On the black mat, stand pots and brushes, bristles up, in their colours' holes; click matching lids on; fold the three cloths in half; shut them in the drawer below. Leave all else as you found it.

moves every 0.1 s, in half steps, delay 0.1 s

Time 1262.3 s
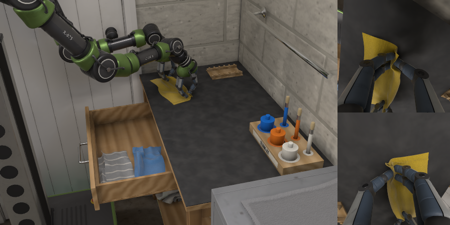C532 R511702623497600500408497461000t500492646i512507646m488508647e435635557 L490703664498600499584502554000t500506645i512494646m488492647e392649633

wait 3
R498488495 L496488498
R496474494 L495472496501500498500
R495454491502500496500t500529482 L495450496502500496500
R495438491500500494500 L494434493
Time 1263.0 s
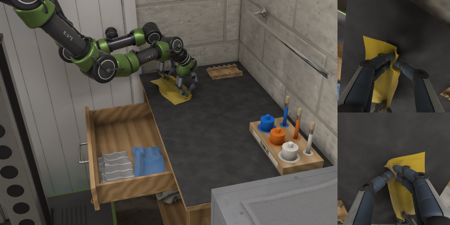C532 R511699623497600500408497461000t500494645i512506646m488506647e434636556 L489699664499600499584501554000t500506645i512494646m488492647e391649633

R495428487500500494500 L498426490502502496500
R495428485500502494500 L501424487502504494500
R497428481500504494500 L504424486502506494500
R500430480500504494500 L507426483502508494500
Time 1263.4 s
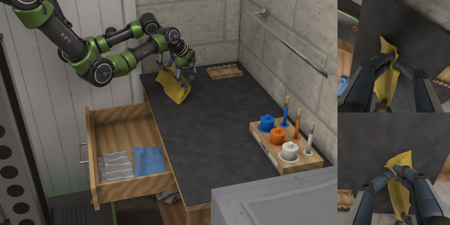C532 R510689621501600500408501462000t500494645i512506646m488506647e432638554 L489688662501600501585499553000t500506645i512494646m488492647e391649632

R502432475500504494500 L514430478502510494500
R504436469502506494500 L521436472500512494500
R512448457502508494500 L529450462501512492500
R520464448502510494500 L537466453503514493500
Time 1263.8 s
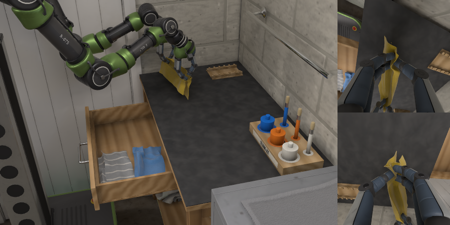C532 R511677617505600501407505465000t500494645i512506646m488506647e430639552 L492677659505600501588495548000t500506645i512494646m488492647e393649632

R526478439500510494500 L545478445503514493500
R527484436500510496500 L547486444502514494500
R528488434502510496500 L549490445502514494500
R528490434502510496500 L550492443503514493500
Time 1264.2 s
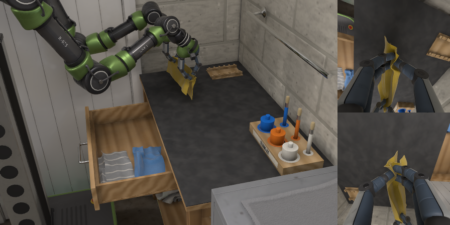C532 R516673606508600502405508471000t500494645i512506646m488506647e430641547 L501673649509600503591491540000t500506645i512494646m488492647e399647631

R528496434502510496500 L548494442502514494500
R529498436 L544498443502512494500
R528502440501506498500 L540502445502510496500
R523504445500506500500 L535504452502508496500
